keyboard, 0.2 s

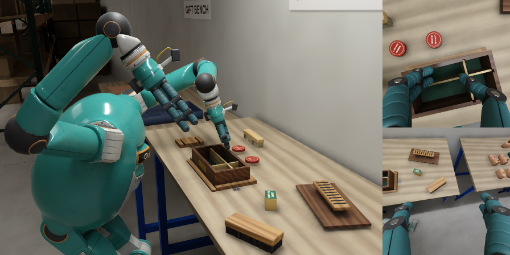R -28 234 803, 58 82 -1, 18 -14 -97, 126, tips 0 -75 146, 12 74 147, -12 74 147. L 111 479 1307, 31 95 5, 2 5 -100, 49, tips 0 34 145, 12 -33 147, -12 -33 147. Base. Camera 594, -1 31 95, 100 4 0

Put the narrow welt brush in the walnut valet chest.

L> d15 w30 e8
